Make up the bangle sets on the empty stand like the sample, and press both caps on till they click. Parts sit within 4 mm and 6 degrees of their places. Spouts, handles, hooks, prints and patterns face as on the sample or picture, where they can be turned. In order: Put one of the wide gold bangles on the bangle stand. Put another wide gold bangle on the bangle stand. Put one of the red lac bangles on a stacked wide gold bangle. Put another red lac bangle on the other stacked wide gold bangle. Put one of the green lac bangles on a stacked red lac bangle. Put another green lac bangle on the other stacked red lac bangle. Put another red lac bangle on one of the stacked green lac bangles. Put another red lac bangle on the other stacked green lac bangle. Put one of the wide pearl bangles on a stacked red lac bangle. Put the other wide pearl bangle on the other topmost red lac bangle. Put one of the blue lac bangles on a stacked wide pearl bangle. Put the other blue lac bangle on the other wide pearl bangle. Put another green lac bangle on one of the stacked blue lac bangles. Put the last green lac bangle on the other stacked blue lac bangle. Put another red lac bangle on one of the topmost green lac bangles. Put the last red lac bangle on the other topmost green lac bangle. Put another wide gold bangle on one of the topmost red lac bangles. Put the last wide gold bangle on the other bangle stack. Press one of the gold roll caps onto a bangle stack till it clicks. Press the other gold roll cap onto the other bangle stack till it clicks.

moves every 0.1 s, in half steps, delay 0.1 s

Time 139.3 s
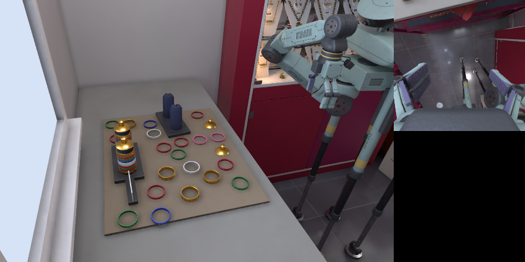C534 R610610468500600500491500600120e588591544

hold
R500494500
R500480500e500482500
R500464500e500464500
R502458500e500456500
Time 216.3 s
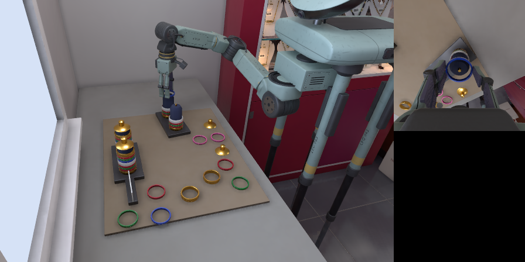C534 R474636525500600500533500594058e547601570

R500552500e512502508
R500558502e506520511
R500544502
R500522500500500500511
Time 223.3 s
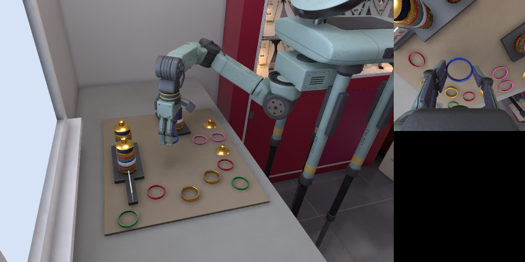C534 R482639452499600500529500596057e515594535

R506470609
R506470611502498498500
R506472609
R506482611
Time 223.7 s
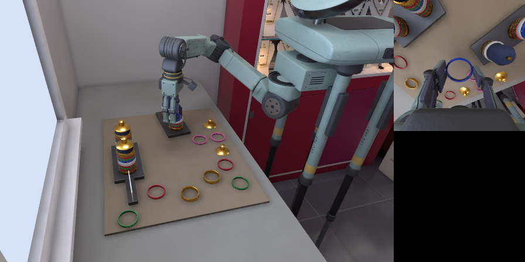C534 R483632476499600500528500596057e526595552

R506492611500498500500e564514560
R504504583e556500543
R502512549e542484522
R501510522e524482509
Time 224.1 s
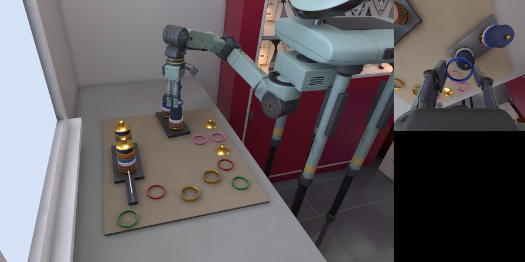C534 R484630498500600499527501596057e539598564

hold
hold
hold
R498514500
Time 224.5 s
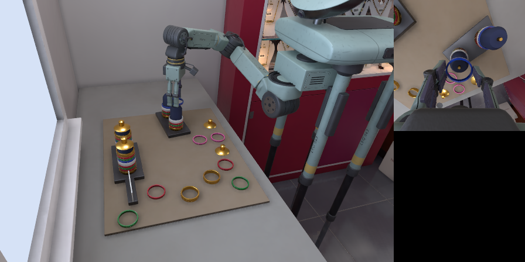C534 R484631501500600500527500596057e542596566

R498530500
R498540500
R500544500
R502552500
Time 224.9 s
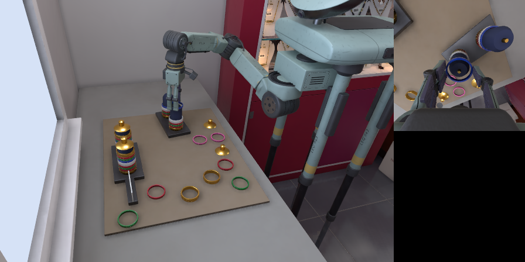C534 R484636501500600500527500596057e542598567

R500558500
R500542500
R500522500500500500512
hold
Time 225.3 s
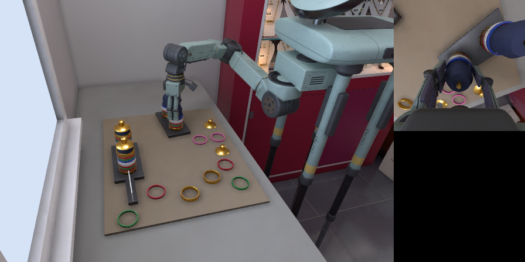C534 R484648501500600500527500596057e542604569

hold
hold
hold
hold
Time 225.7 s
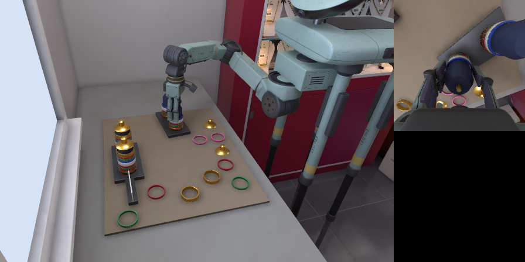C534 R484649501500600500527500596057e542604569

hold
hold
hold
hold
R500468500
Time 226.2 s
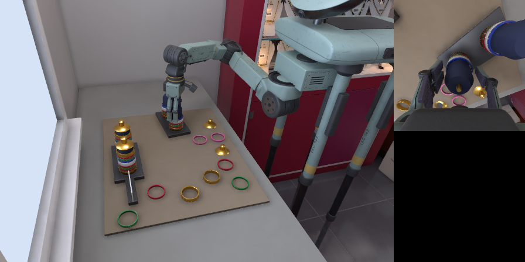C534 R484649501500600500527500596070e542604569

R500432500
R505408495
R513406483
R533436454e496452474
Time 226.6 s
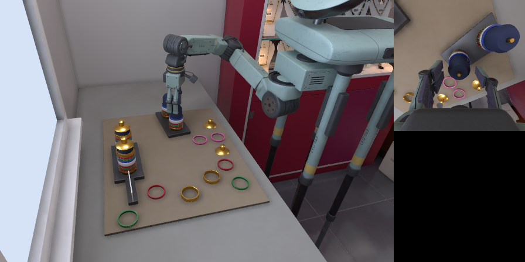C534 R484639501500600500527500596070e542599567

R555478424
R565506412
R563524415
R565534412
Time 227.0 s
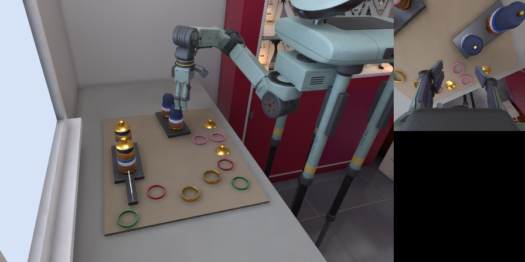C534 R495628487499600500527500596070e540591561

R563538415e454510467
R563540415e447514463
R561540415e443514453
R565540414e436516442
